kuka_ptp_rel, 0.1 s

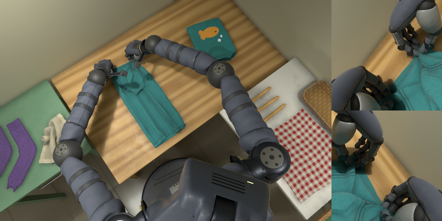R joints 77 10 -102 41 100 -36 -5, 712 -50 817, -7 3 -100, 83 56 -4, 0, tips 16 47 119, 20 61 123, 4 63 123, -13 64 122, -27 66 109. L joints 69 19 -86 59 61 -45 31, 693 76 815, -6 -5 -100, -95 31 4, 0, tips 16 -46 118, 20 -60 123, 4 -61 123, -12 -63 122, -28 -65 109. Torso joints 694. Base. Camera 145 68 1990, 23 -12 -96, -43 -90 0

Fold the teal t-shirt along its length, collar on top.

R: PTP_REL {A1 0.05, A2 -0.10, A3 -0.08, A4 -0.15, A5 0.00, A6 -0.39, A7 0.30}
R: SET_index({index_x 0.2, index_y -1.4, index_z -0.3})
R: SET_ring({ring_x 0.0, ring_y -1.0, ring_z 0.0})
R: SET_little({little_x -0.1, little_y -1.0, little_z 0.0})
L: PTP_REL {A1 -0.03, A2 0.14, A3 0.00, A4 0.23, A5 -0.07, A6 -0.03, A7 0.11}
L: SET_thumb({thumb_x 0.0, thumb_y 0.6, thumb_z 1.0})
L: SET_index({index_x 0.3, index_y 1.7, index_z -0.1})
L: SET_middle({middle_x -0.1, middle_y 1.3, middle_z -0.4})
L: SET_ring({ring_x 0.0, ring_y 1.0, ring_z 0.0})
L: SET_little({little_x 0.5, little_y 1.1, little_z 0.0})
